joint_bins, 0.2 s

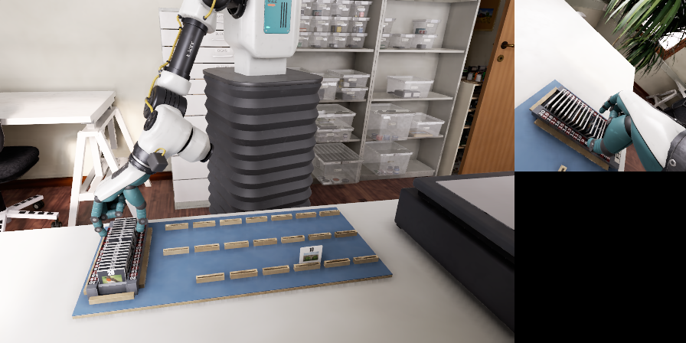R joints 4 28 90 -9 -99 98, 357 -509 79, 0 0 -100, -20 -98 0, 36, tips 14 12 125, 15 82 125, 6 43 71, -10 41 62, -22 40 57. Torso joints 388. Base. Camera 999 -535 460, -82 42 -39, 45 89 2

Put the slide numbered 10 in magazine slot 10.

118 118 150 119 153 77 95 128 128 128 128 127 128 128 128 129 128 128 129 128 128 129 128 128 128 128
